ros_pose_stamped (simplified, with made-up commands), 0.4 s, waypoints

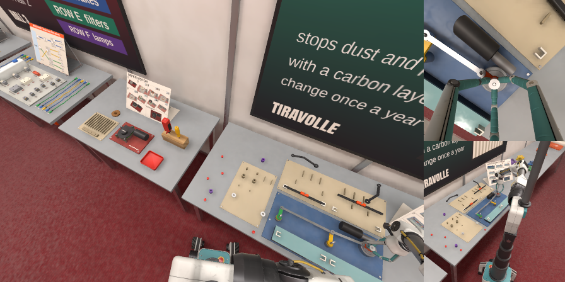R 232 -808 53, 0 0 -100, -19 -98 0, 20, tips 0 -16 199, 15 8 199, -14 8 199. Base. Camera 45 -5 1180, 55 8 -83, 13 -99 -1
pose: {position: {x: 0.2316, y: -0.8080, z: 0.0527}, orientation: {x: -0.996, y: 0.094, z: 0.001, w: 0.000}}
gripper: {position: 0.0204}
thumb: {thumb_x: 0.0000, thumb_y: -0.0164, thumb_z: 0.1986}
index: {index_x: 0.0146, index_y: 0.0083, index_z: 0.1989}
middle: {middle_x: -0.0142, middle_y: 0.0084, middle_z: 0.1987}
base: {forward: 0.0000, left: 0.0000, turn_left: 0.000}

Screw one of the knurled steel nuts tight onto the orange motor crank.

pose: {position: {x: 0.2322, y: -0.8078, z: 0.0527}, orientation: {x: -0.809, y: 0.587, z: 0.001, w: -0.002}}
gripper: {position: 0.0054}
thumb: {thumb_x: 0.0000, thumb_y: 0.0065, thumb_z: 0.1906}
index: {index_x: -0.0126, index_y: -0.0087, index_z: 0.1868}
middle: {middle_x: 0.0116, middle_y: -0.0107, middle_z: 0.1867}
base: {forward: 0.0000, left: -0.0001, turn_left: 0.000}
